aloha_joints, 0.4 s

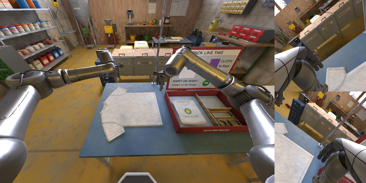R joints 61 51 -40 105 -129 90 -127, 641 -158 243, -1 -1 -100, 100 2 -1, 47, tips 14 20 134, 25 83 135, 6 83 136, -11 84 131. L joints 75 48 -73 93 52 -69 68, 781 168 213, -1 0 -100, -100 -2 1, 46, tips 14 -20 134, 25 -82 136, 6 -83 135, -11 -84 131. Torso joints 701. Base. Head 0 42. Camera 140 0 646, 74 0 -67, 0 -100 0
[1.302, 0.842, -1.267, 1.622, 0.907, -1.197, 1.188, 0.44, 0.014, -0.020, 0.134, 0.025, -0.082, 0.136, 0.006, -0.083, 0.135, -0.011, -0.084, 0.131, 1.068, 0.892, -0.700, 1.837, -2.246, 1.576, -2.223, 0.45, 0.014, 0.020, 0.134, 0.025, 0.083, 0.135, 0.006, 0.083, 0.136, -0.011, 0.084, 0.131, 0.701, 0.000, 0.000, 0.000, -0.002, 0.733]

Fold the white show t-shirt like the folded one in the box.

[1.256, 0.754, -1.305, 1.424, 0.866, -1.066, 1.130, 0.47, 0.013, -0.018, 0.134, 0.025, -0.083, 0.136, 0.006, -0.083, 0.135, -0.011, -0.084, 0.131, 1.025, 0.791, -0.752, 1.623, -2.355, 1.412, -2.311, 0.46, 0.014, 0.019, 0.134, 0.025, 0.084, 0.135, 0.006, 0.083, 0.135, -0.011, 0.084, 0.131, 0.703, 0.000, 0.000, 0.000, -0.002, 0.733]
